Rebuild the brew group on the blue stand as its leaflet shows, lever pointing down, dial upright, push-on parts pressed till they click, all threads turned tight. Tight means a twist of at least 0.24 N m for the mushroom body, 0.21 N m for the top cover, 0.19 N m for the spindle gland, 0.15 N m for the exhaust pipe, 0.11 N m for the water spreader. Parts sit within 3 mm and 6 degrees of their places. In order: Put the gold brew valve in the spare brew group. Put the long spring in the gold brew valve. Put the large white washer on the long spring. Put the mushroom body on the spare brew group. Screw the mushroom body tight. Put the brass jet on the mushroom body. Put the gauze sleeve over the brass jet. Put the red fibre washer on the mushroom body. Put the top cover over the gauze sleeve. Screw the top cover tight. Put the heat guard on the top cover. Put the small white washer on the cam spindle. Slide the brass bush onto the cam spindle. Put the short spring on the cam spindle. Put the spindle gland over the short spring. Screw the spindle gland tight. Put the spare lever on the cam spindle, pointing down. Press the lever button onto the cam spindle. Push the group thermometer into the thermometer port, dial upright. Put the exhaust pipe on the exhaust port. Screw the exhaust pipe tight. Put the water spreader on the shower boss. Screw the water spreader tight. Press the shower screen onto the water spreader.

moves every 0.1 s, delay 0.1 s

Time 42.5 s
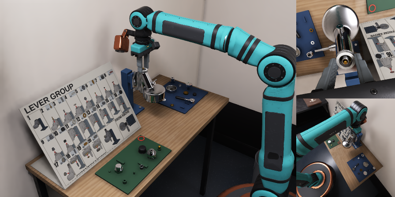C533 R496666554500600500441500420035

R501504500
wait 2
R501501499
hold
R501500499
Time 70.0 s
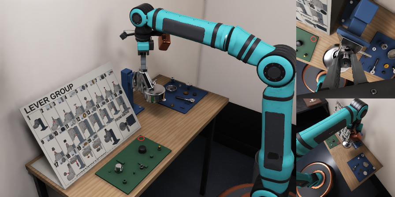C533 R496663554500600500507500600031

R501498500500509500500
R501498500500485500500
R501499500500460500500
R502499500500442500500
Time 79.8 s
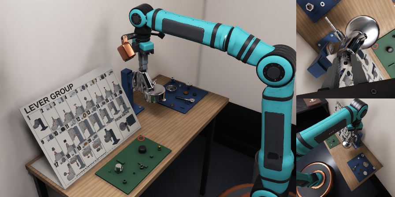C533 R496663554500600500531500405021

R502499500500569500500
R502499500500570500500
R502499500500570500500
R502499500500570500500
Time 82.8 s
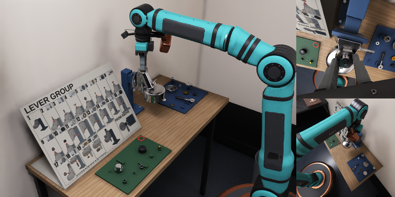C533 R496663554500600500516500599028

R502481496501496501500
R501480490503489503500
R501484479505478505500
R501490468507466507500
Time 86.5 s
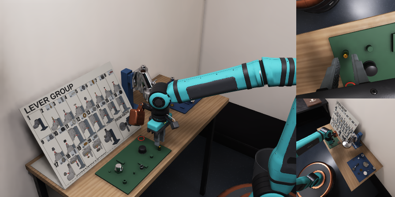C533 R513722493500600500440500420024

R501513499
R501510499
R501506499
R501502500
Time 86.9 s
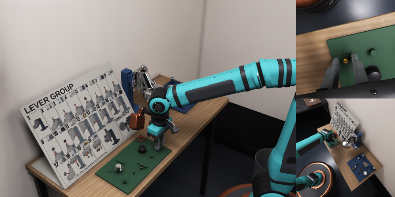C533 R513726493500600500440500420024

hold
R501499500500500500476
hold
hold
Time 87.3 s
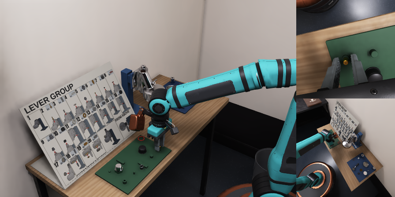C533 R513727493500600500440500420009

R501498500
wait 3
R501488500
R501476502
R498459510
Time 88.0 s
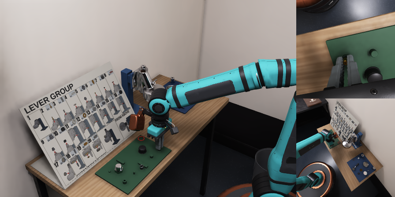C533 R512726493500600500440500420008

R496447520
R492440531500500499500
R490437540
R489438545500500499500
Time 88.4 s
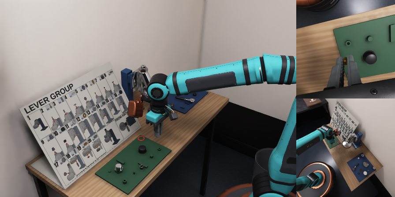C533 R511710499500600500440500420008

R488438547
R488438547500500499500
R488437547
R488438547500500500500
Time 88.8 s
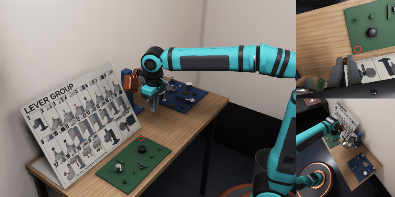C533 R506687516501600499440500420008

R489437548
R488438549501500501500
R488441550
R487448553
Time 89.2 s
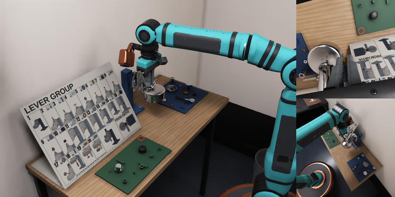C533 R502668531500600499440499420008

R487458554501499500500
R489475547
R492492536
R496507521
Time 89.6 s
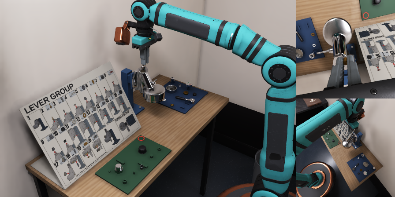C533 R497653550500600500440500420008

R499515509
R500515503
R501511500
hold
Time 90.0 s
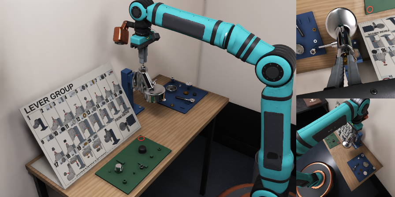C533 R496657554500600500440500420008

hold
hold
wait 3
R502500500
hold
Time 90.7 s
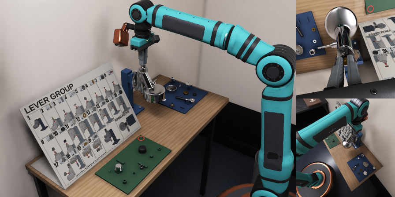C533 R496659554500600500440500420008

hold
R502499499
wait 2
R502500500
R502502500
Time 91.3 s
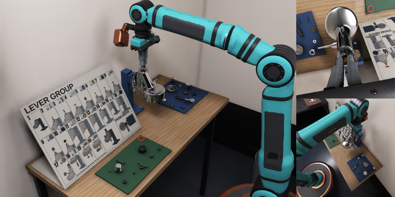C533 R496659554500600500440500420008

hold
R502501499500500500510
R502499499500500500509
hold
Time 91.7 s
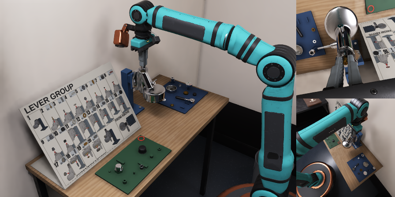C533 R496660554500600500440500420018

hold
hold
R501499500
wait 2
R502490499500500500511
R503482497500502500500
R507483488500509498500
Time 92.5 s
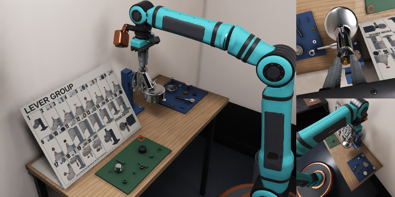C533 R496658554500600500440500420028

R510492476501517496500
R513507460502526494500
R513520448503531494500
R509532441502533496500
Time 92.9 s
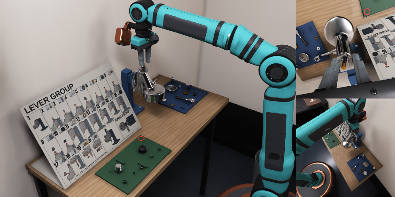C533 R499657545505600501425504434028

R503541440502531498500
R498546440501529500500
R496548441501528501500
R496547441501529502500
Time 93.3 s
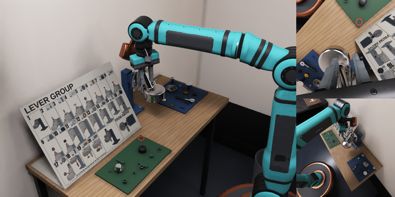C533 R500672524508600501406508466028

R496548441501529502500
R496548441501529502500
R496548441501528503500
R495548441501528503500
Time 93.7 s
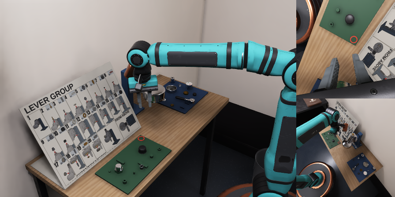C533 R498689504506600501400506500028

R495549441501528503500
R495549441500528503500
R495548442500528503500
R496545446500526503500
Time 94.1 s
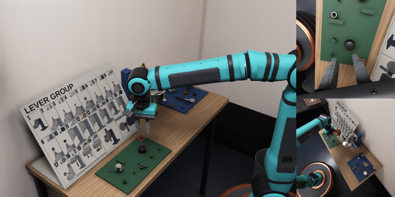C533 R496706484503600501406503533028

R496540451500523503500
R497531462499518502500
R498521473499513502500
R499511485
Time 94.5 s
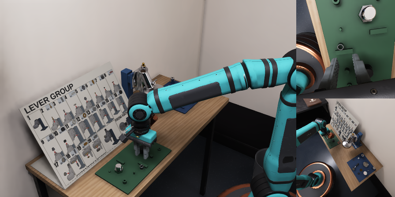C533 R494719468501600501417500556028

hold
hold
hold
R501505500
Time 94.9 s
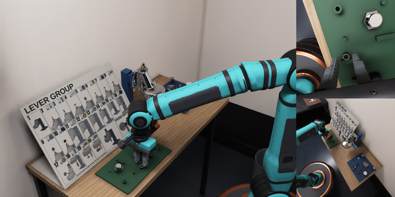C533 R494722466500600500420500560028

R501512500
R501516500
R501515499
R501511499
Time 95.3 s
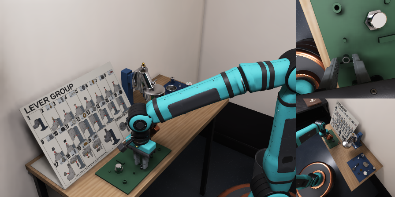C533 R494726466500600500420500560028

R501509499
hold
R501502500
hold
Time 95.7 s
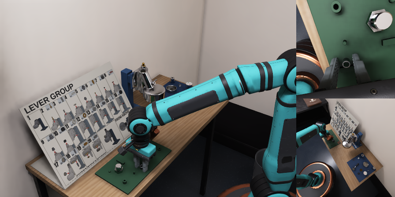C533 R494729466500600500420500560028

R501499500500501500497
hold
R501499500500500500497
hold
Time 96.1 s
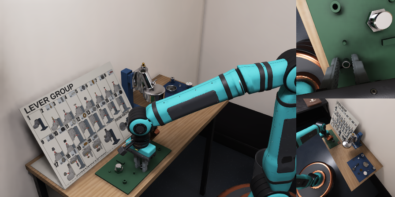C533 R494729466500600500420500560023

R502499500500500500497
hold
R501499499500500500497
hold
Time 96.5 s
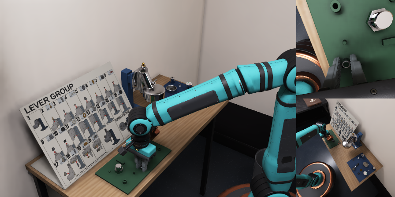C533 R494729466500600500420500560017

R501498500500500500497
R501498500
R501499500500500500497
hold
hold
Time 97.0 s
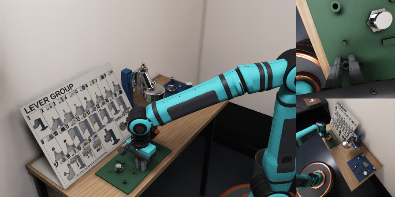C533 R494729466500600500420500560014

hold
R502488501
R502476504500498500500
R502462514500492500500
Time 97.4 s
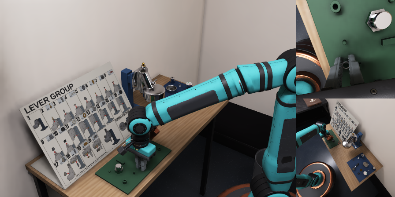C533 R494728466500600500420500560014

R502454525500486500500
R503448538500479500500
R504446547499475499500
R504446552499472499500
